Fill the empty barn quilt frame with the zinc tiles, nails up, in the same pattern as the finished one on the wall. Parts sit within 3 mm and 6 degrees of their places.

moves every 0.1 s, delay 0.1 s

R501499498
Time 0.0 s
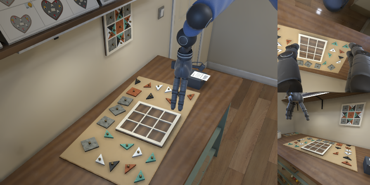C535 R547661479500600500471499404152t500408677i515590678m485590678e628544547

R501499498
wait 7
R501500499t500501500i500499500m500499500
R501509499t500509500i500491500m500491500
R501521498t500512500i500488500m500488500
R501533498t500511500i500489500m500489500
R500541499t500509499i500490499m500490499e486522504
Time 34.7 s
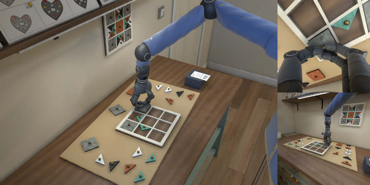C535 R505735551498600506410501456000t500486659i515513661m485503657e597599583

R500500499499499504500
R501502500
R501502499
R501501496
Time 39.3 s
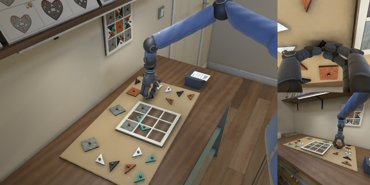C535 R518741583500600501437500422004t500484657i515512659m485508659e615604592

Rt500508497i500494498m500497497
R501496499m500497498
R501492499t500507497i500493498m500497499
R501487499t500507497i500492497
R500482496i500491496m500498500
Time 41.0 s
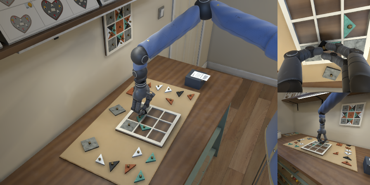C535 R505730529505600502437505423000t500487659i515513661m485503657e588598578

R489498448500500498500
R490498454
R493501467500500499500
R496505480500500499500
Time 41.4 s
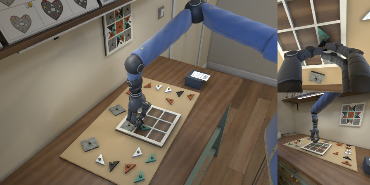C535 R501730509507600503437506423000t500487659i515513661m485503657e574599567

R499508490i500488494
R500508496500500500500
R501506499
R501503499
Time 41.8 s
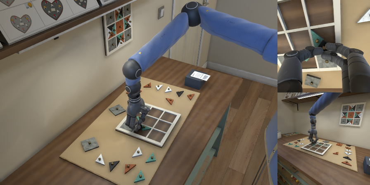C535 R500734505508600503437507423000t500487659i515513661m485503657e570602564

hold
hold
hold
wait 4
R501500500499503501500
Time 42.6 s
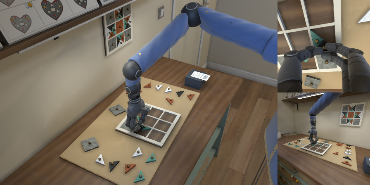C535 R500735505508600503437507423000t500487659i515513661m485503657e570602564

R501502500499505501500e503503503
R501503500499504501500
R499501498
R498501498t500507496i500488493
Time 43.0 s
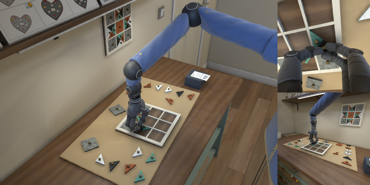C535 R500736506507600501433505426000t500487659i515513661m485503657e571603565

R497500497
R498502498500500502500
R500503499499500504500
R502503500498500506500
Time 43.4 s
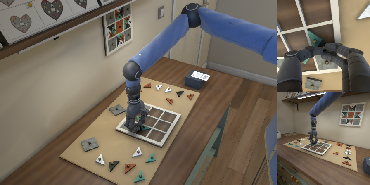C535 R499737505506600501433505426000t500486659i515513661m485503657e571604565

R502502500498500506500
R502501500499500504500
hold
hold
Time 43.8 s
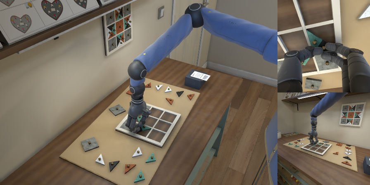C535 R499738505499600498433498426000t500486659i515513661m485503657e576605569

Rt500505497i500491495
R501499499t500502499i500497498
R501496499t500499500i500501500m500501500
R501492499t500498500i500502500m500502500
